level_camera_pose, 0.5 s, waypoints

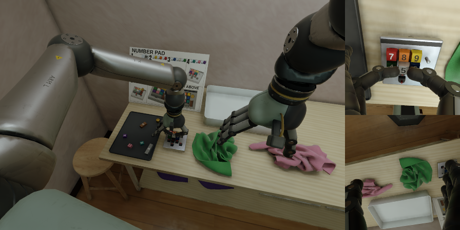R 192 326 212, 0 100 0, -93 0 35, 126, tips 0 -75 145, 23 74 147, 0 74 147, -23 74 147. L 4 615 438, -1 100 -1, 98 1 -21, 10, tips 0 16 129, 23 -83 143, 0 -12 131, -23 -91 138. Base. Camera 1456, 0 74 68, 100 0 0
R548582303500600500407500535126t500500500i500500500m500500500r500500500 L501654359499600499598501479010t500500500i500500500m500500500r500500500 B500500500

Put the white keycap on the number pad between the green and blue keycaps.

L501655359499600499598501479000t500496498m500506497r500501501
